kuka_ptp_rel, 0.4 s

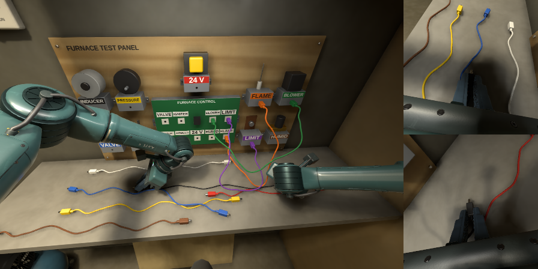R joints 86 51 -114 117 -147 86 -53, 489 -298 22, 55 -44 -71, -70 -71 -10, 12. L joints 99 10 -131 83 -88 97 -16, 465 207 25, -7 71 -70, 100 9 0, 12. Torso joints 386. Base. Head 0 35. Camera 118 0 480, 81 0 -58, 0 -100 0

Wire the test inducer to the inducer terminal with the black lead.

R: PTP_REL {A1 3.15, A2 3.13, A3 1.40, A4 8.43, A5 2.51, A6 5.69, A7 0.15}
R: GRIP(0.0)
L: PTP_REL {A1 5.86, A2 1.45, A3 0.54, A4 3.82, A5 2.53, A6 1.67, A7 -1.70}
L: GRIP(0.0)
SET_torso({t1 -1.3})
